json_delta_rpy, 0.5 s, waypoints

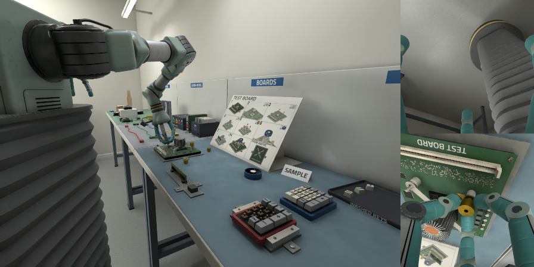R 518 -301 52, -7 -28 -96, 99 11 -10, 19, tips 0 -19 147, 15 9 147, -14 9 147. L 444 91 283, 0 0 -100, 0 -100 0, 142, tips 0 82 147, 71 -41 147, -71 -41 147. Base. Camera -410 -476 300, 97 2 -22, 1 -100 -1

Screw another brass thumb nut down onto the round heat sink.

{"right": {"position": {"x": -0.9, "y": -0.3, "z": -1.0}, "rotation": {"roll": 7.2, "pitch": -18.3, "yaw": -70.4}, "grip": 0.01, "thumb": {"thumb_x": 0.0, "thumb_y": 10.1, "thumb_z": -3.3}, "index": {"index_x": -10.8, "index_y": -6.3, "index_z": -5.2}, "middle": {"middle_x": 10.8, "middle_y": -6.4, "middle_z": -5.6}}, "left": {"position": {"x": 0.2, "y": -0.6, "z": 0.0}}}
